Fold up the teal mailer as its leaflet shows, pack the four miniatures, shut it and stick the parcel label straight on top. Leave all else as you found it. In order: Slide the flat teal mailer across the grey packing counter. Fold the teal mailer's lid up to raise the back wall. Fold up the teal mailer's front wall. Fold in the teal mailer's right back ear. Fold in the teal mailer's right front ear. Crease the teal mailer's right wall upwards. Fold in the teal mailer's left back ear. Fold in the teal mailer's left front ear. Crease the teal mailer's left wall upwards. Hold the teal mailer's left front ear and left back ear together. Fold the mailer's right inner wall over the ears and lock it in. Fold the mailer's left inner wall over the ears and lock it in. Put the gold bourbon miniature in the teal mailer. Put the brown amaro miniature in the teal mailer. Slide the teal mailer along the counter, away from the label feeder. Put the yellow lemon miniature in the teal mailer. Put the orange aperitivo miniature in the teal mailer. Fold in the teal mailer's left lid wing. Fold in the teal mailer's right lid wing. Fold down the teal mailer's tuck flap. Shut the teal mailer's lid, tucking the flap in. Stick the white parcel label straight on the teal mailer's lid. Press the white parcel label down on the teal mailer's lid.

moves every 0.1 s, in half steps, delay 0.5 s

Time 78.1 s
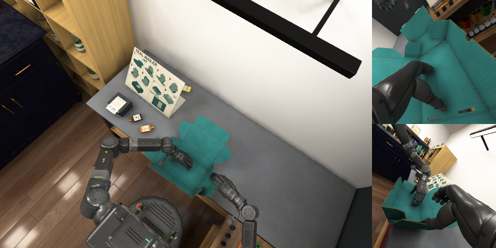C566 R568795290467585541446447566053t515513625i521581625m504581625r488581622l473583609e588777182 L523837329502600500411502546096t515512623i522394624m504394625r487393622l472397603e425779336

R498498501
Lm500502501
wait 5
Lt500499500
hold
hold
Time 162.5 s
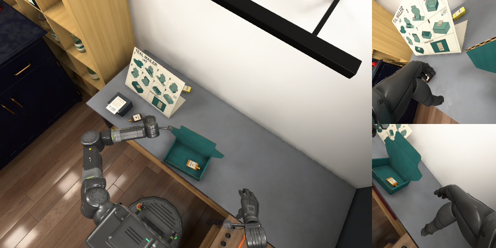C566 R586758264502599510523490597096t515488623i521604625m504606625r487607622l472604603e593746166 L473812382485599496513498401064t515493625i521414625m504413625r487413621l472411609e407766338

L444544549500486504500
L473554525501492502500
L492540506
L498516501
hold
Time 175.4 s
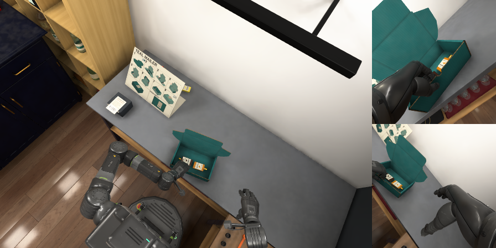C566 R586758264502599510523490597096t515488623i521604625m504606625r487607622l472604603e593746167 L529826314513598513429519432000t518457624i521443626m503449623r488453620l473449610e436786331

L536498482499512498500
L535498484500514500500t498470484r500502499
L536498482500514500500e533492499
L528498485500510500500t498484493i499513495m500502499r500501500
L516498492t500499500i500501500m500499500r500499501
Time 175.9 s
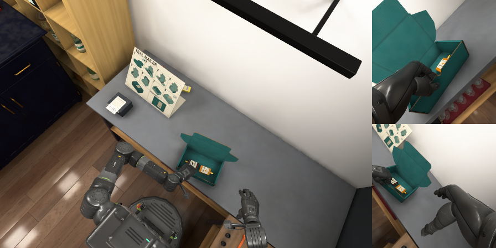C566 R586758264502599510523490597096t515488623i521604625m504606625r487607622l472604603e593746167 L539826310515598512422519440000t518457624i521443626m504450624r488453620l473449610e443786330

Lt500501500i500499500r500497501l500499500
L498498501499502498500t500501500i500498500m500498500r500497500l500498500
Lt499501499i500498499m500498500r500496500l500497500
Lt499502499i500498499m500497500r500496500l500496500
Lt498510500i500493499m500490501r500486501l500489500
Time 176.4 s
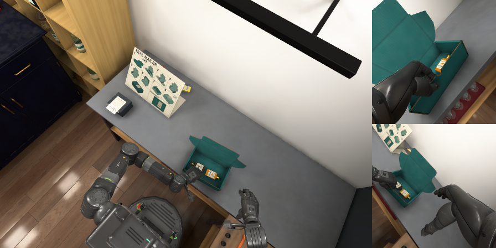C566 R586758264502599510523490597096t515488623i521604625m504606625r487607622l472604603e594747167 L546826306516598510418519446000t519458624i522442626m504449624r488454620l473449610e450785329

Lt497517500i500488499m500487501r500482501l500486500
Lt497513501i500491500m500487501l500490500
Li500496500r500491500l500492500
Li499501500m500496500l500495500
Lm500498500
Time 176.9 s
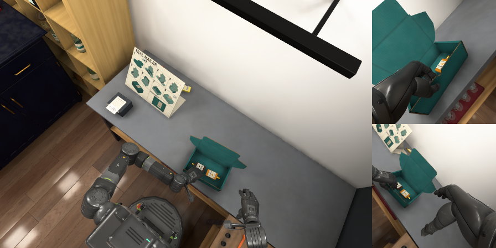C566 R586758264502599510523490597096t515488623i521604625m504606625r487607622l472604603e594747167 L546826306516598510417519447006t518462624i522438625m504445624r488447621l473443610e449785329

L496482500
L495454498
L495430498
L494424497e516468514
L496440497
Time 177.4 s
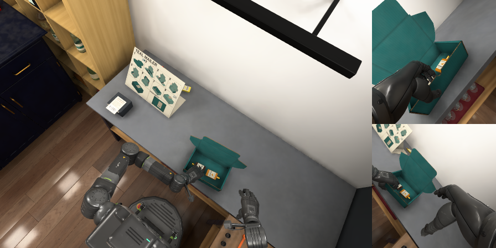C566 R586758264502599510523490597096t515488623i521604625m504606625r487607622l472604603e594747167 L546826306516598510417519447029t515475624i521431625m504432625r488431621l473429610e449785329

L496466497
hold
hold
hold
L487498527502502495500
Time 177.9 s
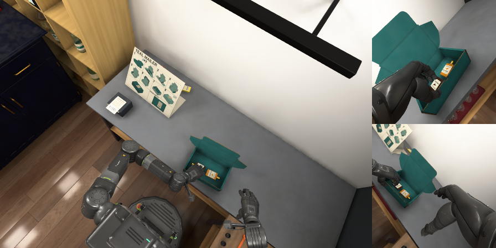C566 R586758264502599510523490597096t515488623i521604625m504606625r487607622l472604603e594746167 L546812305517598510417519447029t515475625i521431625m504431625r488431621l473429610e452779332

L474498554502502487500
L457500583503502480500
L450502596503504476500e381486523
L446502605505506475500e374478518
L450502603505504475500e383478509
L454512603505504475500
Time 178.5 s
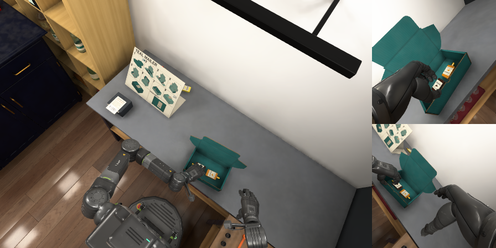C566 R586758264502599510523490597096t515488623i521604625m504606625r487607622l472604603e593746167 L545811306517598510417520447029t515475625i521431625m504431625r488431621l473429610e450779333

L464528595504504478500
L481556577503502485500
L501578554
L514578531
L519562519
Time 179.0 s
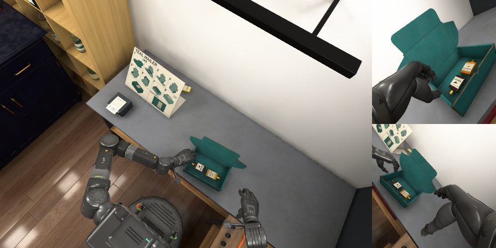C566 R586758264502599510523490597096t515488623i521604625m504606625r487607622l472604603e593746167 L533811332538592513422539451029t515475625i521431625m504431625r488431621l473429610e418775337

L519544510
L519532506500502500500e522514495
L522518502500506500500e524502503
L529506503502512499500e528490510
L537498506500518500500
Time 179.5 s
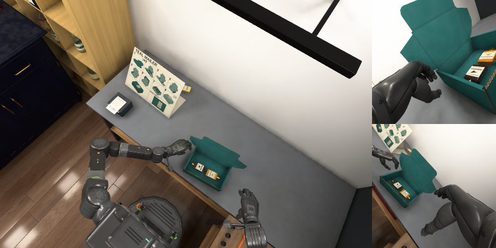C566 R586758264502599510523490597096t515488623i521604625m504606625r487607622l472604603e593746167 L531825347546588514425546453029t515475624i521431625m504431625r488431621l473429610e413780333

L541498510500524500500
L545498513500528500500i501499501
L546498510500530500500
L546498510500528500500
L542496507500526500500
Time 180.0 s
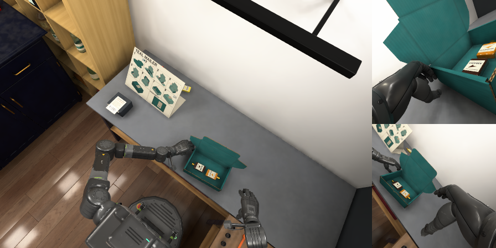C566 R586758264502599510523490597096t515488623i521604625m504606625r487607622l472604603e593746167 L537832349546588513423547456029t515475624i520431625m504431625r488431621l473429610e419783333

L525496505500516500500
L506494503
L477490507
L455480512t500502500i500498500m500497501r500497500l499497500
L439466513t500508500i500492500m500492501r500492500l499492500
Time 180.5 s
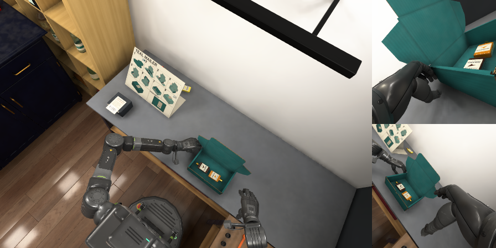C566 R586758264502599510523490597096t515488623i521604625m504606625r487607622l472604603e593746167 L548833351548588502415547475029t515475624i521431626m504431625r488431621l473429610e432773339

L438454510t500513500i500487500m500487500r500487500l500489500
L431440506t500517500i500483500m500484500r500486501l500484499
L421434505499498503500t500516500i500485500m500485500r500485500l500486498
L415432501499496507500
L411436497498494510500t500505500
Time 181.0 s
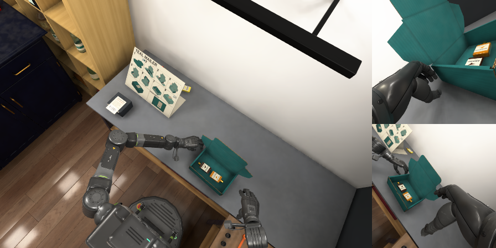C566 R586758264502599510523490597096t515488623i521604625m504606625r487607622l472604603e593746166 L548831353548588498414547481030t515475624i521430626m504431625r488430621l473428610e434768341

L410442492498490514500
L409446489498488519500
L408448487499486523500
L407450485499484523500
L406450488499484523500e433430467
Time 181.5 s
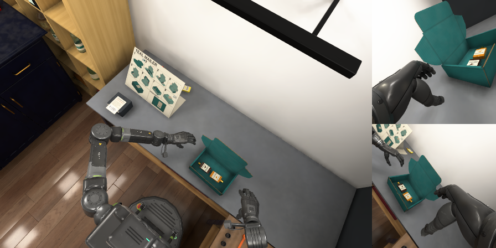C566 R586758264502599510523490597096t515488623i521604625m504606625r487607622l472604603e593746166 L530817354546589499413545480070t515496625i521410626m504410626r488411622l472409608e416754344

L406450488499484523500e422458459
L406452488499484523500e413488453
L409452486499486523500e413514450
L421460487498488522500e430530455
L436468490498490519500e446534465
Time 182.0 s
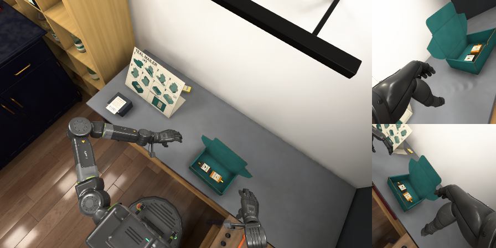C566 R586758264502599510523490597096t515488623i521604625m504606625r487607622l472604603e593746166 L507804352532595503410532470073t515497625i521409626m504409626r488409621l472408608e400732341

L461480495e470522477
hold
hold
hold
L501500502
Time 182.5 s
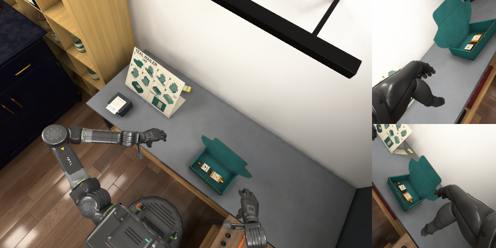C566 R586758264502599510523490597096t515488623i521604625m504606625r487607622l472604603e593746167 L483792348513599504411514456073t515497625i521409626m504409626r488409621l472408608e377732328

hold
L501500502
L504500503
hold
hold
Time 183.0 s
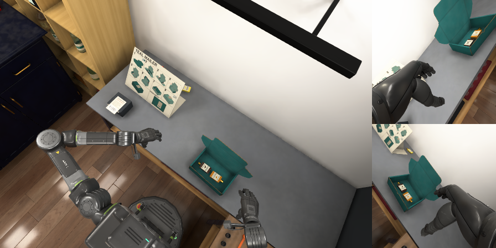C566 R586758264502599510523490597096t515488623i521604625m504606625r487607622l472604603e593746167 L480790348510599504411511455073t515497625i521409626m504409626r488409621l472408608e376733327

hold
hold
R500492500 L499494498
R500480500e501496506 L499480498e497502499
R500464500e501488511 L500464500e496500497
R500458500e499482512 L499458503e496496497
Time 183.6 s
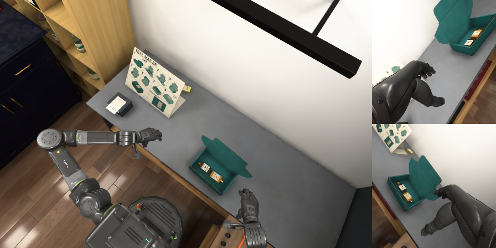C566 R586758264502599510523490597096t515488623i521604625m504606625r487607622l472604603e593746167 L480790348510599504411511455073t515497625i521409626m504409626r488409621l472408608e376733327

R500466500e497482508 L499466503e498500496
R501482502e499492507 Le498516496
Re500500504
hold
L500494500
hold
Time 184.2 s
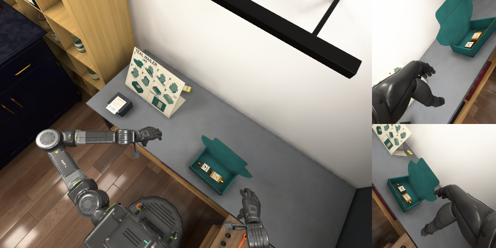C566 R586751264502599510523489597096t515488623i521604625m504606625r487607622l472604603e594743169 L480784348510599504411511455073t515497625i521409626m504409626r488409621l472408608e375732326

hold
B501501502
B503503508
B507508517
B511512527
